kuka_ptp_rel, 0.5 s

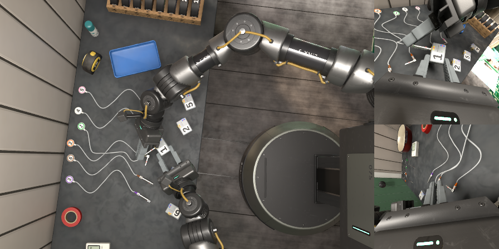R joints 78 27 -99 66 -25 22 -57, 701 -92 82, 27 76 -59, 37 -65 -66, 5. L joints 76 14 -103 86 -13 -16 -88, 620 -98 82, 43 -73 -53, -83 -55 10, 34. Torso joints 766. Base. Camera 557 -89 1372, 0 -8 -100, -100 -2 0

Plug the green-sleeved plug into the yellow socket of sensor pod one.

R: PTP_REL {A1 0.20, A2 -0.57, A3 -0.05, A4 -1.20, A5 -0.17, A6 0.70, A7 -0.08}
R: GRIP(0.0)
L: GRIP(0.0)
